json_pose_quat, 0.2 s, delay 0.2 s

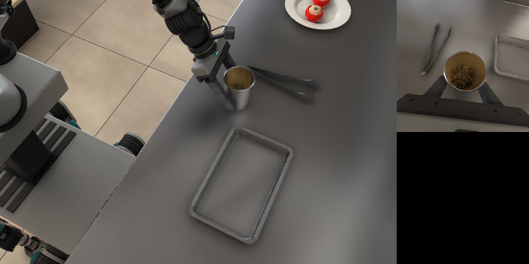R 497 380 28, 56 5 -83, 9 -100 0, 76. Camera 680 -225 854, -23 46 -86, 89 46 1
{"arm": {"position": [0.497, 0.380, 0.028], "rotation": [0.014, -0.955, -0.043, -0.293], "gripper": 0.076}}

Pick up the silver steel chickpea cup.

{"arm": {"position": [0.498, 0.378, 0.046], "rotation": [0.009, -0.956, -0.026, -0.294], "gripper": 0.067}}
